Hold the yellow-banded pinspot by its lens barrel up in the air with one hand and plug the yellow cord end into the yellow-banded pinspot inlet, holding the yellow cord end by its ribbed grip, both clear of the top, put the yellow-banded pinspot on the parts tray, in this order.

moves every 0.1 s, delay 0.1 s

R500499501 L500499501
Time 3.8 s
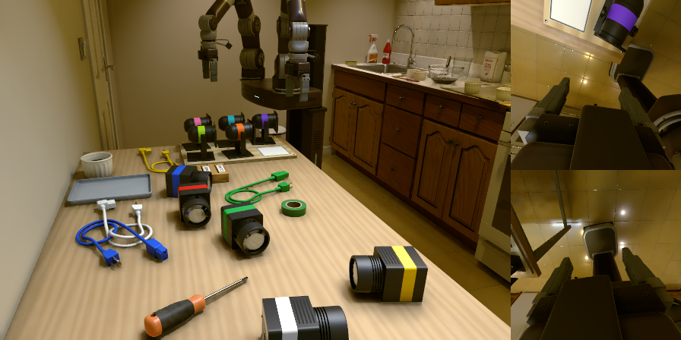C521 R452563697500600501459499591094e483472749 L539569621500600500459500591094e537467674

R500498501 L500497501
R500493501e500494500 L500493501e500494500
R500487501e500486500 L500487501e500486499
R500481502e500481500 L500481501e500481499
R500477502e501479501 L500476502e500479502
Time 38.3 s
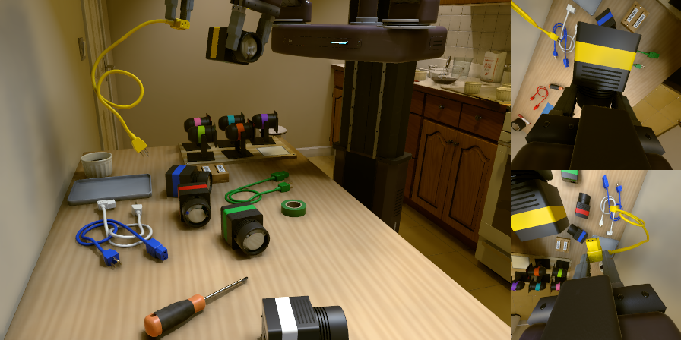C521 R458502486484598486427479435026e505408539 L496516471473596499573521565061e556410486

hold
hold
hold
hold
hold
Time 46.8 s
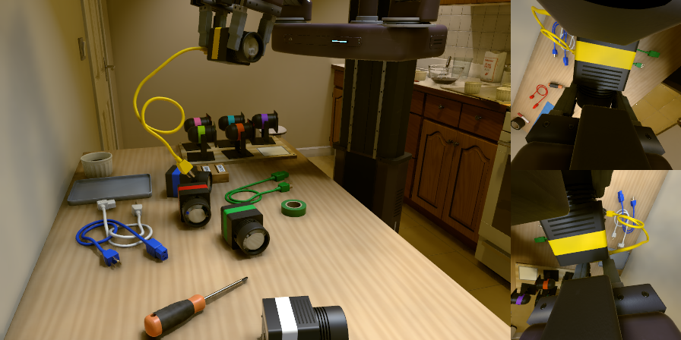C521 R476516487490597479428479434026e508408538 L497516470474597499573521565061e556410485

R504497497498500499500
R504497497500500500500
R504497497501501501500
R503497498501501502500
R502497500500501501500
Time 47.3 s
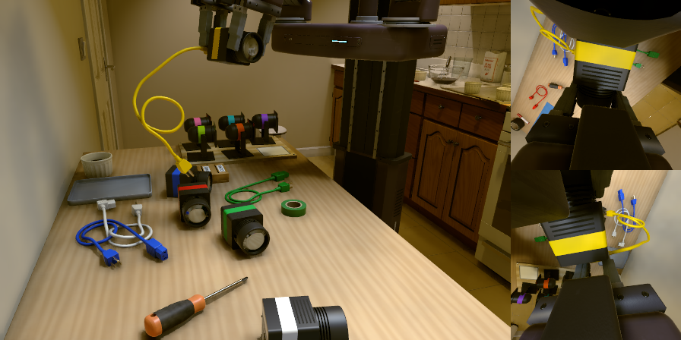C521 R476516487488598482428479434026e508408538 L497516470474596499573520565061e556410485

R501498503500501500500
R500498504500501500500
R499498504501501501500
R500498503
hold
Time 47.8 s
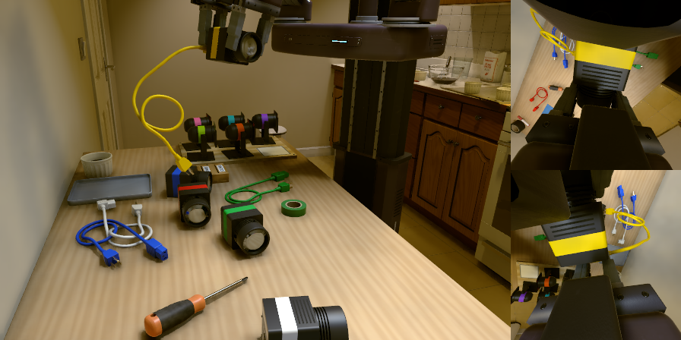C521 R475515488487598483427479435026e509408538 L496516471473596500574520564061e556410485

R501499502
hold
hold
hold
hold
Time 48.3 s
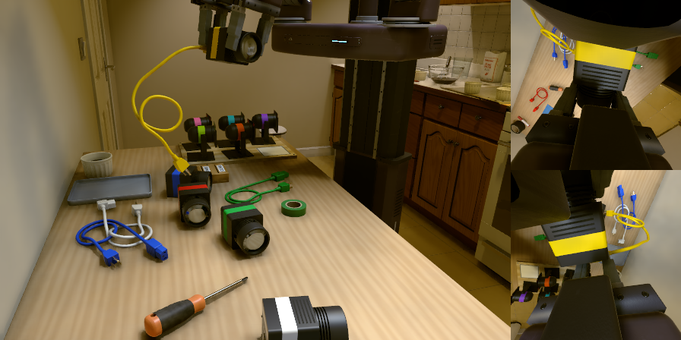C521 R475515489487598483427479435026e509408538 L496516471473596500574520564061e556410485

hold
hold
hold
hold
hold
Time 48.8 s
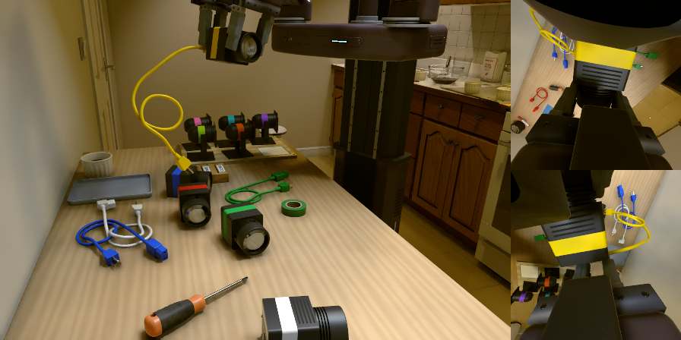C521 R475515489487598483427479435026e509408538 L496516471473596500574520564061e556410485

hold
hold
hold
hold
hold
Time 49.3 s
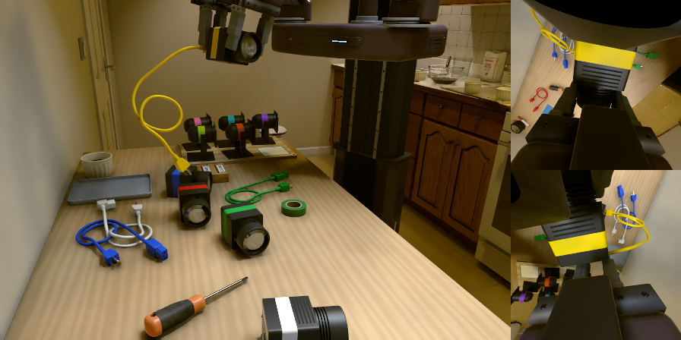C521 R475515489487598483427479435026e509408538 L496516471473596500574520564061e556410485

hold
hold
hold
hold
hold
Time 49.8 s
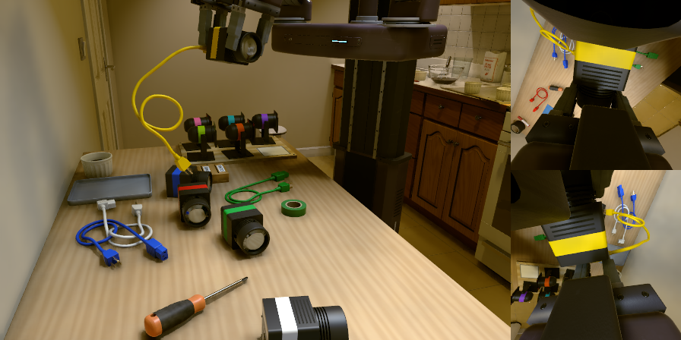C521 R475515489487598483427479435026e509408538 L496516471473596500574520564061e556410485

hold
R501499502501500500520
hold
hold
hold
R501495502
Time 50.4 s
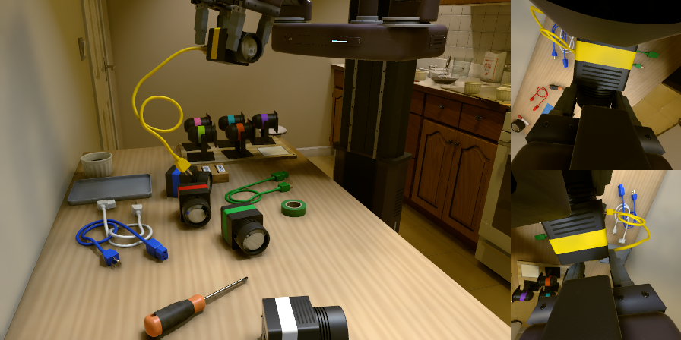C521 R475515489487598483427479435046e509408538 L496516471474596500574520564061e556410485

R501485504
R500478510
R496476521
R489480530
R480491539500500500500
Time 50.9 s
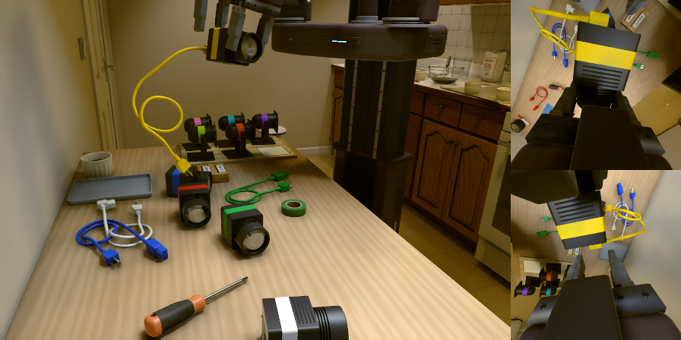C521 R473506495487598483427479435046e512403548 L496516471474596500574520564061e556410485

R475500544 L501498498500498501500
R474503545 L502498490500494501500
R474503545 L504497481500490500500
R474503545 L507497471500486500500
R477503542 L508498465500483500500
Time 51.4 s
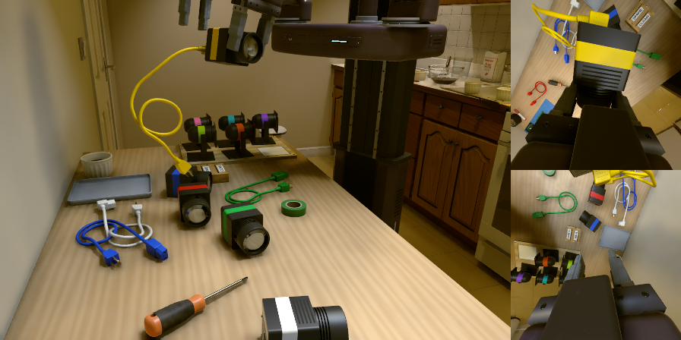C521 R460506519488598482427479435046e509402557 L497516465474597497566520572061e556410482

R483502534 L509498463500482501500
R489501523 L509497463499481501500
R495500511 L509497463499481501500
R500500503 L508498466499483501500
R501500501501500501500 L507498473499487501500
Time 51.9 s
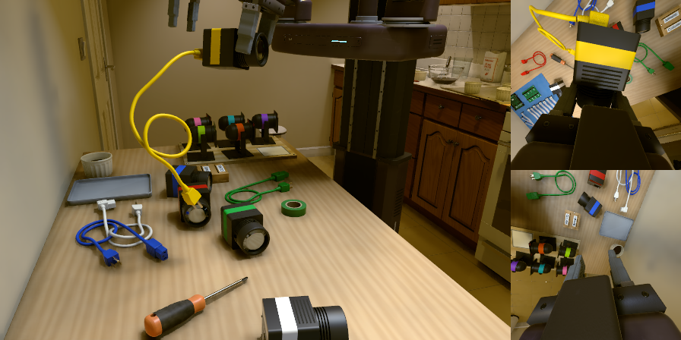C521 R453507532488598482427479435046e507402560 L500516446477597489540520589061e556411476

L505497482499491502500
hold
L501498500
hold
hold
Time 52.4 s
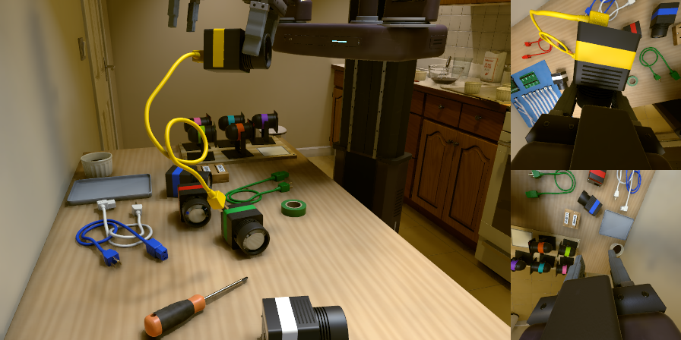C521 R453507532487598483427479435046e507402560 L502516438477596485527521594061e556412473

hold
hold
hold
R502499501 B500500496
B500501487
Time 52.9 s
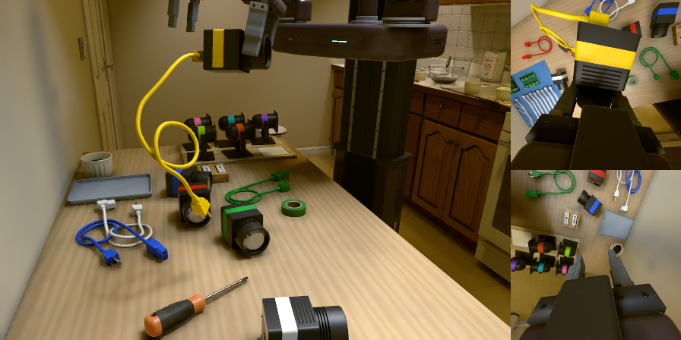C521 R452507532487598483427479435046e507402560 L502516438477596485527521594061e556412473

L501497501 B500502477
B500503467
B501504459
B501504451
R501499500 B501505443
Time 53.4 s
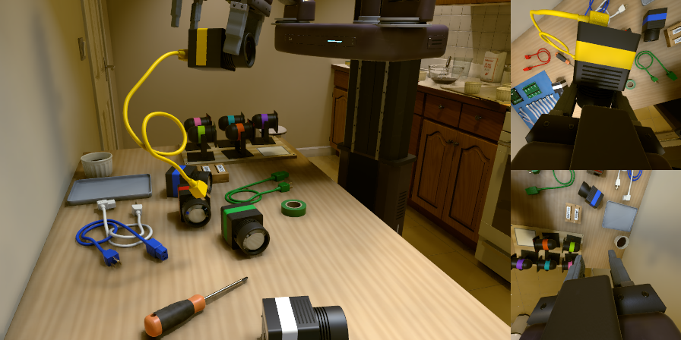C521 R453507543485598485421479443046e510402565 L492516444476596487536521591061e549412474

B501505436
B501506431
B501506426
B501506424
B501507422
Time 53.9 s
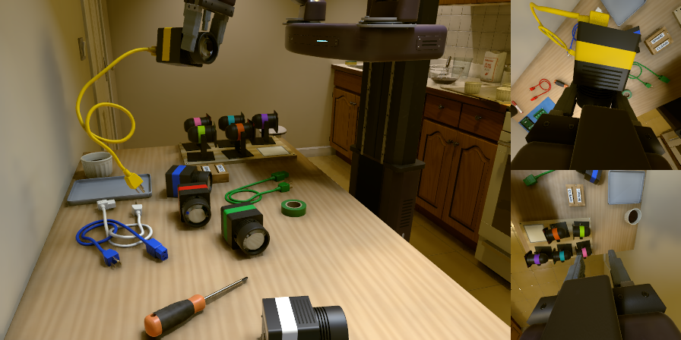C521 R458507569482598489409479464046e519402576 L472516464474596494558521579061e535412478

B501507422
B501506422
B501506425
B501506428
B500506434
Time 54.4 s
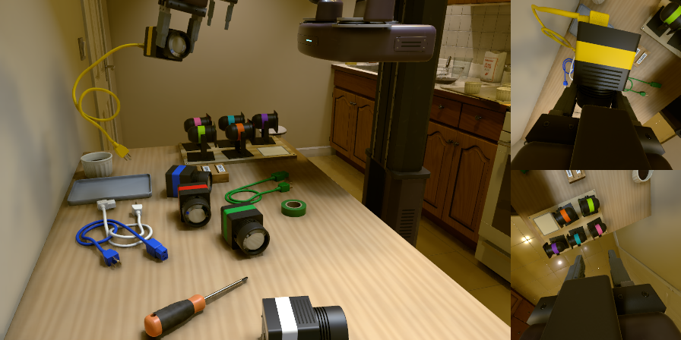C521 R475507600479598495402479496046e536402588 L453516496473596503580521556061e517412491

B500505439
B501504446
B501504453
B500504462
B500502472
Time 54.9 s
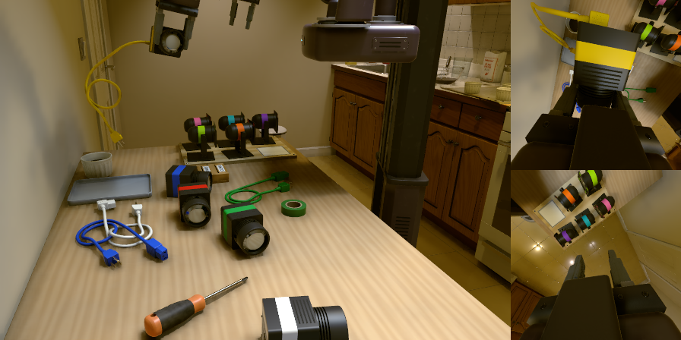C521 R489507615479598499403479515046e546402591 L448516518474596508590521539061e510412499

B500501481
B500501491
hold
hold
L501498499
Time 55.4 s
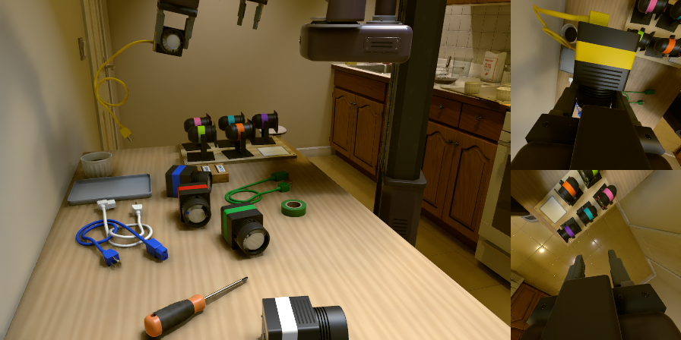C521 R495507620479598501405479521046e549402592 L447516525475596510592521533061e508412502

hold
hold
hold
hold
hold
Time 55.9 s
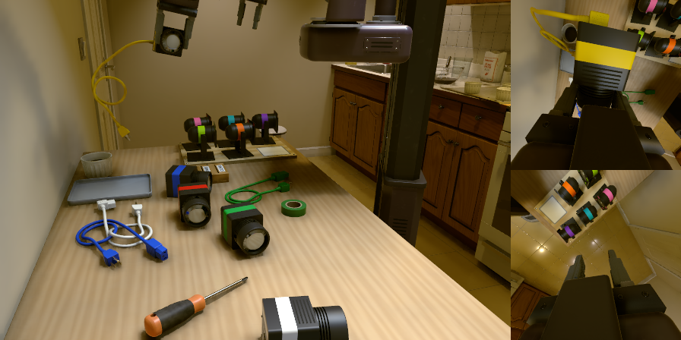C521 R494507619479598501404479521046e549402592 L447516525475596510592521533061e508412502

hold
hold
hold
hold
hold
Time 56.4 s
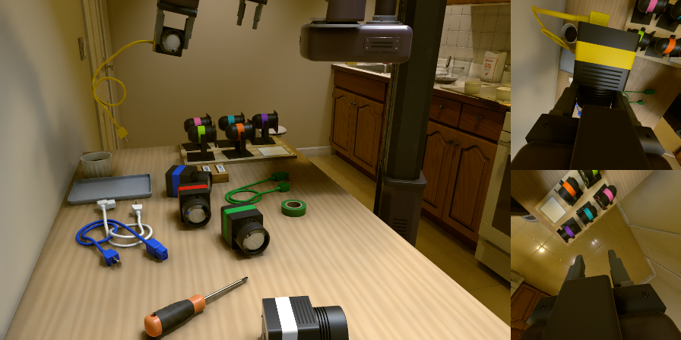C521 R494507619479598501404479521046e549402592 L447516524475596510592521533061e508412502

hold
hold
hold
hold
hold
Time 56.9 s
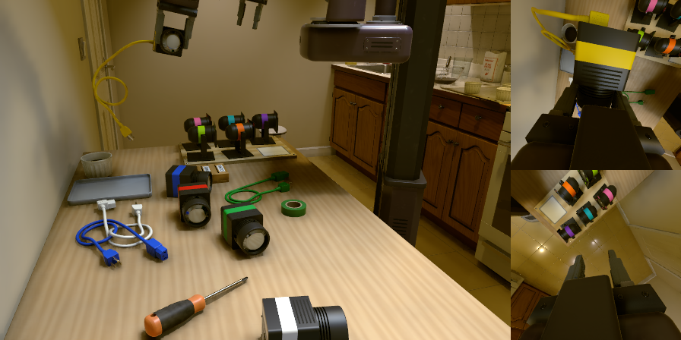C521 R494507619479598501404479521046e549402592 L447516524475596510592521533061e508412502

hold
hold
hold
hold
hold
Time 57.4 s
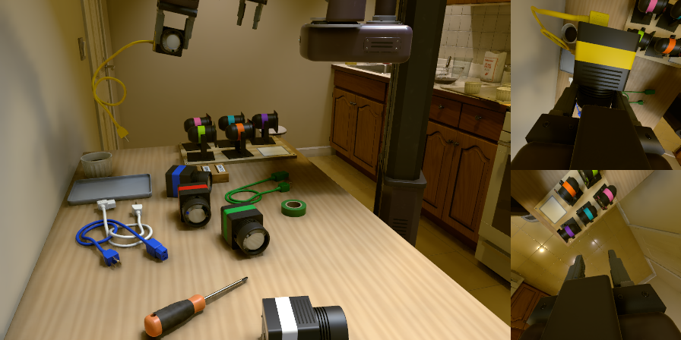C521 R494507619479598501404479521046e549402592 L447516525475596510592521533061e508412502

L500498499501497500500
L498498497502494500500
L496498496502492500500
L494499495502489499500
L493499494503486499500
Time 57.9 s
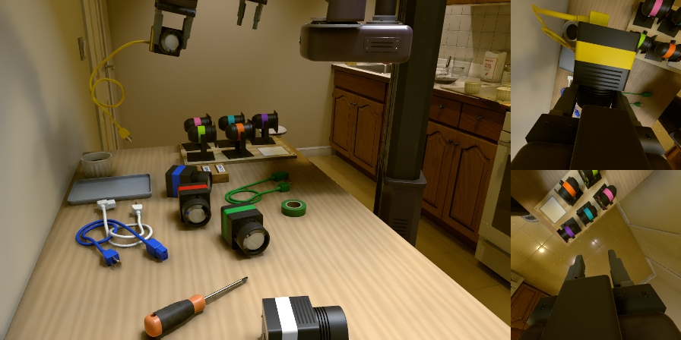C521 R494507619479598501405479521046e549402592 L446516524475596509589519541061e507413502

L491499493504483499500
L491499492503482498500
L491499492503482498500
L491499493503482499500
L491498493503482499500
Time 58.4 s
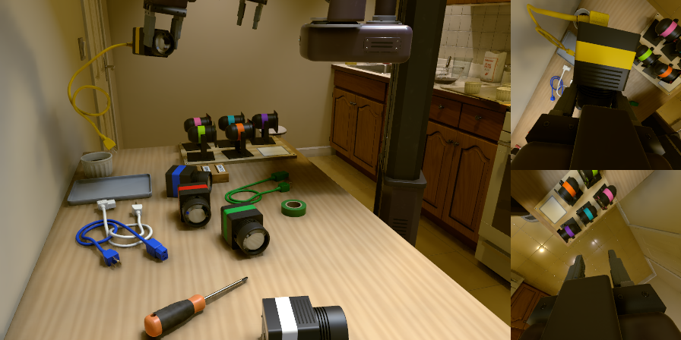C521 R494507619479598501405479521046e549402592 L440517520478597506572512568061e502415501

L491499493503483499500
L491499493503483499500
L491499492503482500500
L491499492502482500500
L491499493502482499500
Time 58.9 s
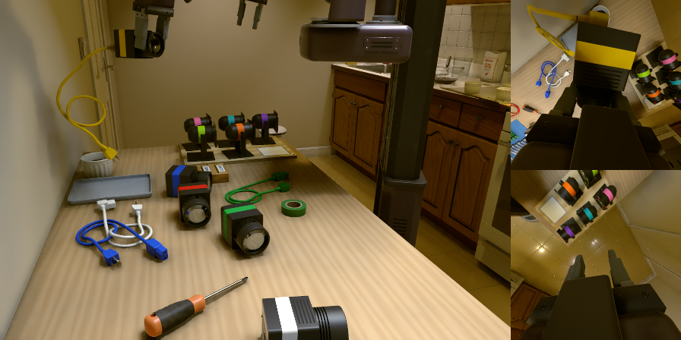C521 R494507619479598501405479521046e549402592 L434518516480598503541505591061e497418500

L490498493502482500500
L490499492502483500500
L489501491502484500500
L485504489502485500500
L482508487501488500500
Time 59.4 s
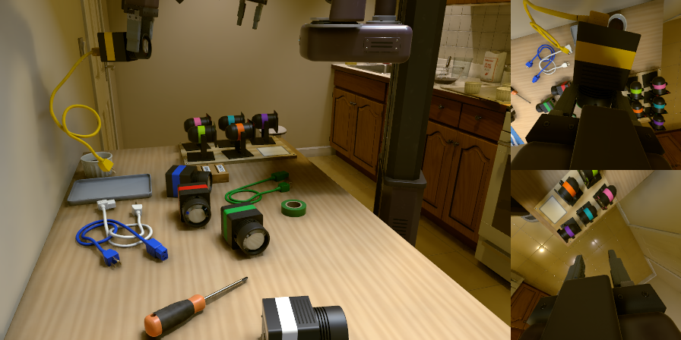C521 R494507619479598501405479521046e549402592 L428519512482598501511501599061e493422499

L480515487501492501500
L481523487500494501500
L483532488
L486539490
L492545493
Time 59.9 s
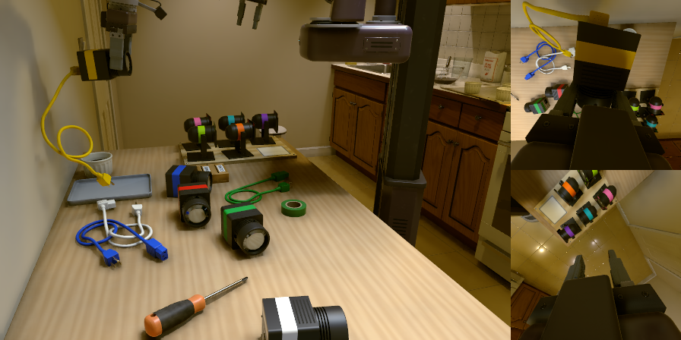C521 R494507619479598501405479521046e549402591 L417530506484599500496500600061e482434497

L497549497
L501551500
L502552500
L502552500
L502552500
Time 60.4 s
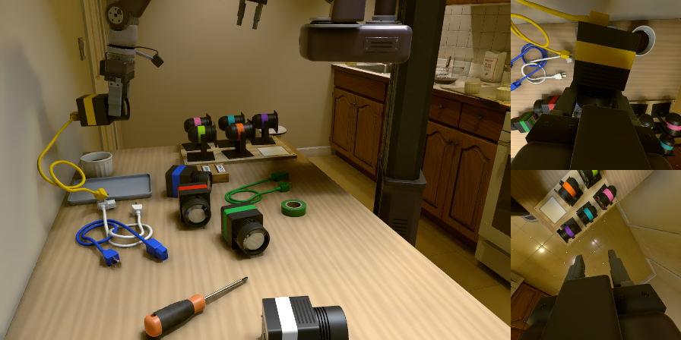C521 R494507619479598501405479521046e550402591 L414562504484599500496500600061e472459497

L502552500
L503551500
L503546501
L502541501
L502534500
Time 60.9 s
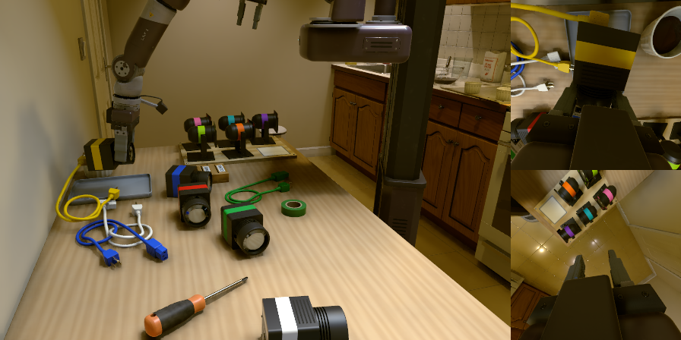C521 R494507619479598501405479521046e550402591 L414590504484599499496500600061e469484497

L502528500
L501519501
L501511501
L501505500
L501503500
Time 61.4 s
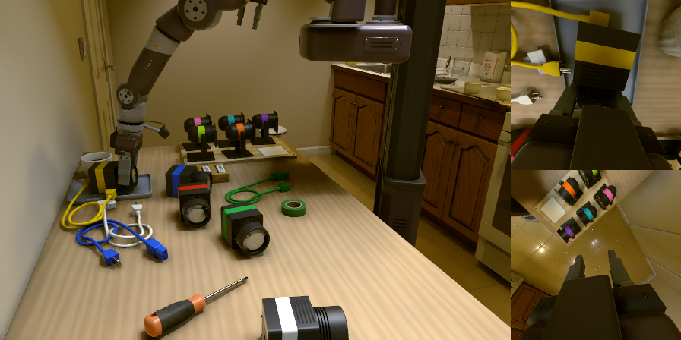C521 R494507619479598501405479521046e550402591 L414603504483599499496500600061e471495497

hold
hold
hold
L502501500500500498517
hold
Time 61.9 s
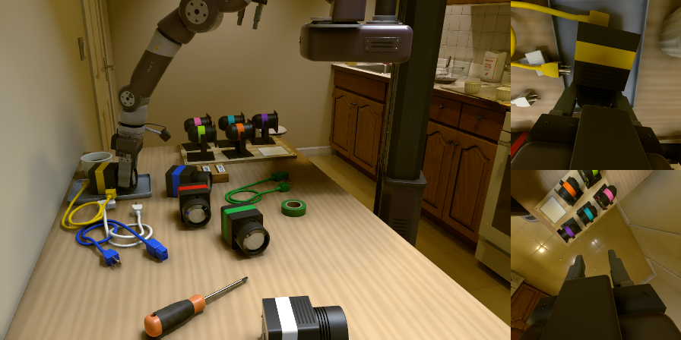C521 R494507619479598501404479521046e549402592 L414603504481598499496500600061e471496497

hold
L502499500500500500500
L503494500
L504485500
L505474500
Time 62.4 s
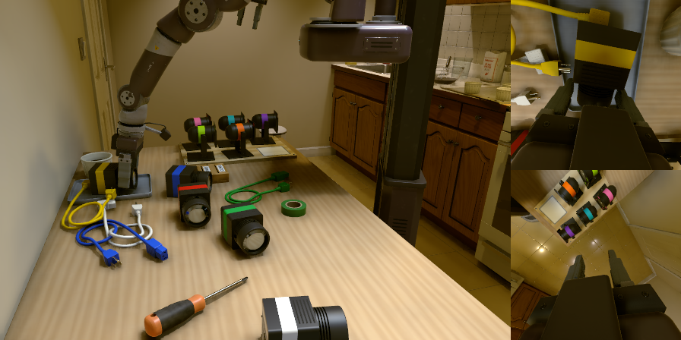C521 R494507619479598501404479521046e549402592 L415602504482598499496500600078e471495497

L507464499
L509458499
L511456498
L513457498
L514457497
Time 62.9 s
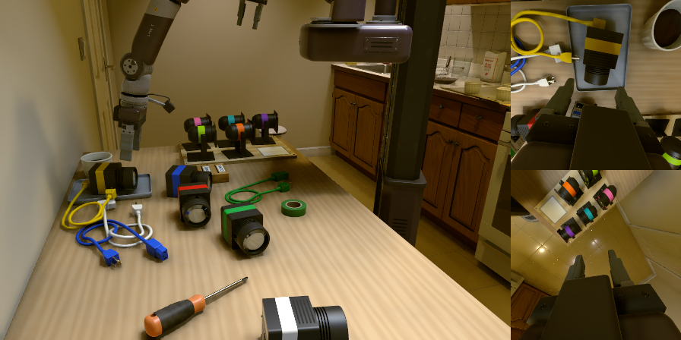C521 R494507619479598501404479521046e549402592 L419582503482598500496500600078e470473498

L512463497
L509471498
L506482499
L503492499
hold
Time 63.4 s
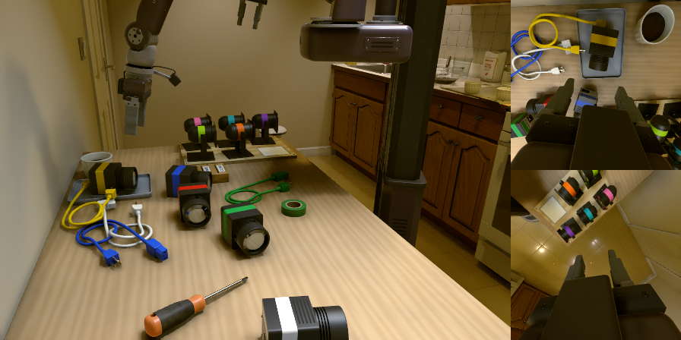C521 R495507619479598501404479521046e549402592 L424567502482598499496500600078e474455497

hold
hold
hold
L502498500
L502498501
hold
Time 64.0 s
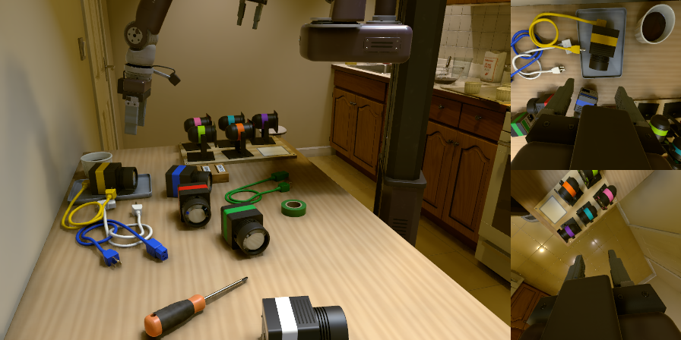C521 R494507619479598501405479521046e549402592 L424566502483598499496500600078e474454497

hold
hold
L501499500
hold
hold
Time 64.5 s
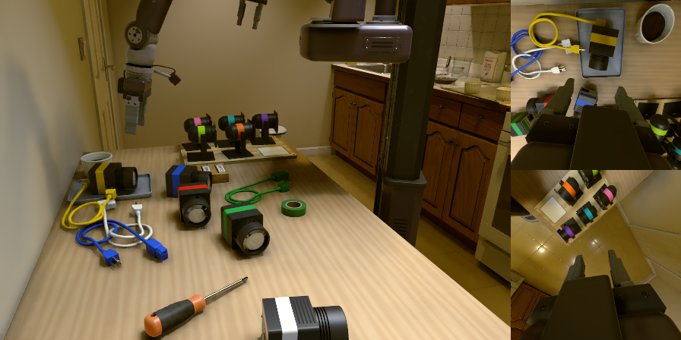C521 R494507619479598501404479521046e549402592 L424566503483598499496500600078e474454497

hold
hold
hold
hold
hold
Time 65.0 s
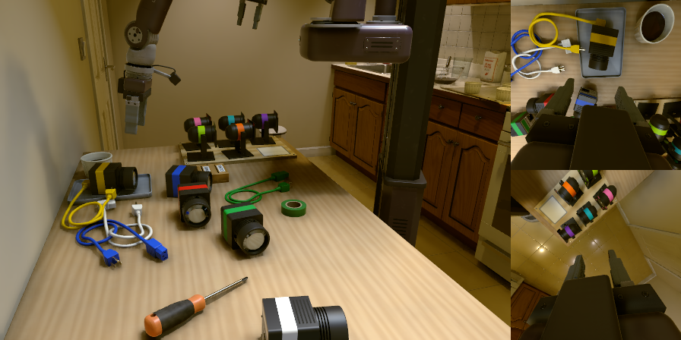C521 R494507619479598501405479521046e549402592 L424566503483598499496500600078e474454497

done
